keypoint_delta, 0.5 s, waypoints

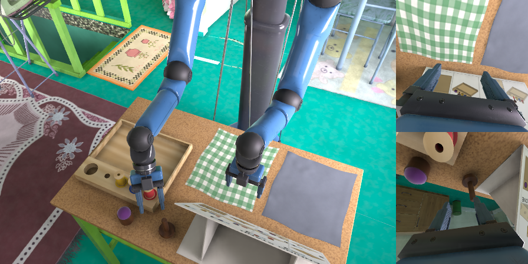R -182 929 478, 8 84 -54, 98 3 19, 54. L 113 939 545, 0 100 0, 90 0 -44, 94. Base. Camera 1056, -3 77 64, 100 4 0

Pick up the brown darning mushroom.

R541511476493478476495474460 L500500500
